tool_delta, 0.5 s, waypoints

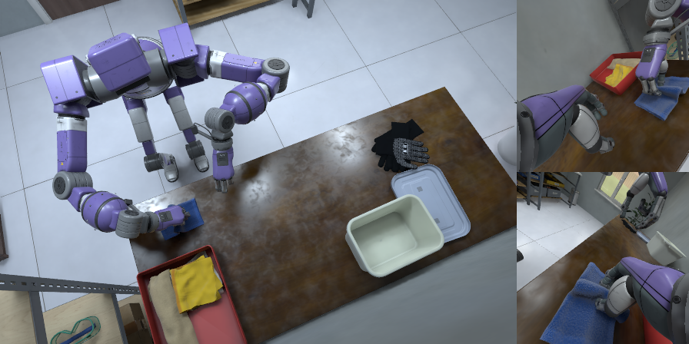R -289 1171 263, 2 100 1, 92 -2 40, 7, tips 16 37 123, 24 60 124, 6 59 124, -10 43 56. L -122 1057 369, 1 99 -10, -8 10 99, 44, tips 15 -17 124, 24 -76 125, 7 -76 125, -10 -40 66. Base. Camera 1200, 0 94 35, 100 0 0

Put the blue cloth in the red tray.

R500501465500500500493t501510497i499495499m499495498r500500500 L500500500500500500501t500500500i500500500m500500500r500500500 B500500500
